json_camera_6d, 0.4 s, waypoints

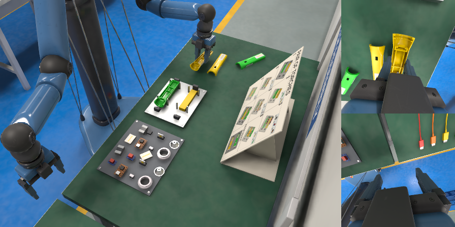R -376 208 931, 2 66 75, -56 63 -54, 94. L 144 -256 1407, -1 69 72, -84 -39 37, 36. Base. Camera 940, -2 -66 -75
{"right": {"position": [-0.376, 0.208, 0.931], "rotation": [0.829, 0.410, -0.379, -0.558, 0.634, -0.535], "gripper": 0.094}, "left": {"position": [0.144, -0.256, 1.407], "rotation": [-0.539, 0.602, -0.589, -0.842, -0.394, 0.368], "gripper": 0.036}, "base": [0.000, 0.000, 0.000]}

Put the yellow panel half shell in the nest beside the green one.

{"right": {"position": [-0.376, 0.207, 0.930], "rotation": [0.829, 0.410, -0.379, -0.558, 0.634, -0.535], "gripper": 0.094}, "left": {"position": [0.134, -0.252, 1.351], "rotation": [-0.529, 0.612, -0.588, -0.849, -0.391, 0.356], "gripper": 0.030}, "base": [0.000, 0.000, 0.000]}
